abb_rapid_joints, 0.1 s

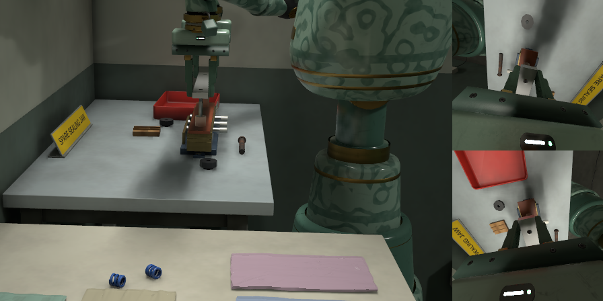R joints 20 39 -40 121 90 -132 9, 329 -212 935, 1 -1 -100, -100 -1 -1, 31. L joints 78 13 -109 104 95 -86 33, 327 11 936, -1 0 -100, 100 1 -1, 31. Torso joints 449. Base. Camera 249 1390 1202, 2 -96 -27, -100 -2 3
T_ROB_R: MoveAbsJ [20.1,38.5,-40.5,121.4,89.8,-132.2,9.5], vmax, fine, tool0;
T_ROB_R: g_MoveTo 31.4;
T_ROB_L: MoveAbsJ [78.1,12.7,-109.5,104.5,95.0,-86.3,33.1], vmax, fine, tool0;
T_ROB_L: g_MoveTo 31.4;
Set_torso [448.7];
Set_base [0.0,0.0,0.0];

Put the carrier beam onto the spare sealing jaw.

T_ROB_R: MoveAbsJ [19.6,38.1,-40.5,120.9,88.4,-131.6,8.4], vmax, fine, tool0;
T_ROB_R: g_MoveTo 0.0;
T_ROB_L: MoveAbsJ [77.5,13.0,-109.4,104.2,94.2,-85.6,32.2], vmax, fine, tool0;
T_ROB_L: g_MoveTo 21.4;
